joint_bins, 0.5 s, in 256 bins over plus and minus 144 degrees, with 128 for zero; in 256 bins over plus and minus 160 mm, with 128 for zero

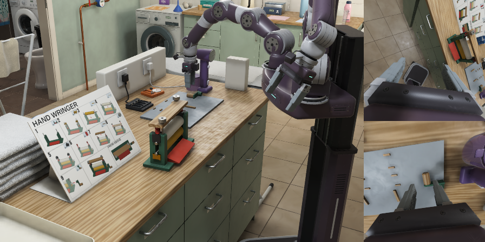R joints 49 59 11 68 0 42 162, 393 -566 92, -1 0 -100, -51 -86 0, 44. L joints 70 -19 17 131 35 51 112, 233 370 359, 44 -8 -89, 36 -90 26, 94. Torso joints 852. Base. Camera 675 1592 836, -10 -91 -40, -99 11 0

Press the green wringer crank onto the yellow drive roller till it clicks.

128 128 128 128 128 128 128 120 128 128 128 128 128 128 128 255 128 128 128 128
